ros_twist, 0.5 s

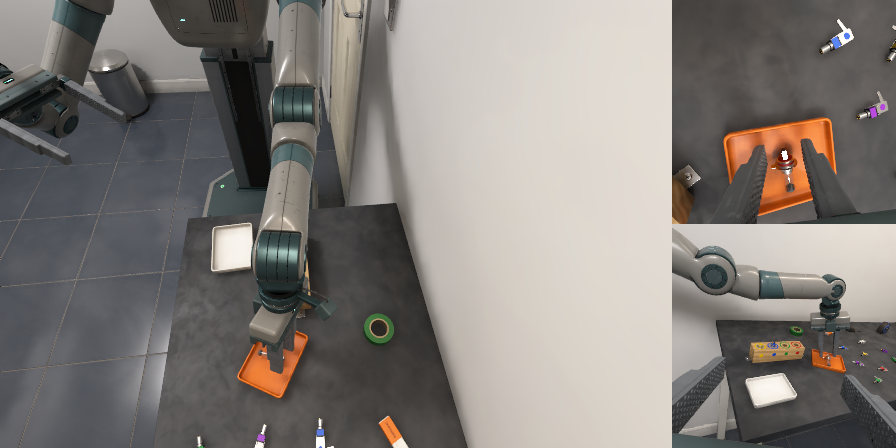R 544 -153 271, 36 87 -35, 93 -35 8, 128. L 894 201 31, 30 -5 -95, 88 -37 30, 38. Camera 1066 270 712, -58 6 -82, 4 100 4

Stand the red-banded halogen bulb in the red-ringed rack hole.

right_twist: {linear: {x: 0.000, y: 0.000, z: 0.000}, angular: {x: 0.00, y: 0.00, z: 0.00}}
right_gripper: {position: 0.128}
left_twist: {linear: {x: 0.000, y: 0.000, z: -0.003}, angular: {x: 0.00, y: 0.01, z: 0.00}}
left_gripper: {position: 0.000}
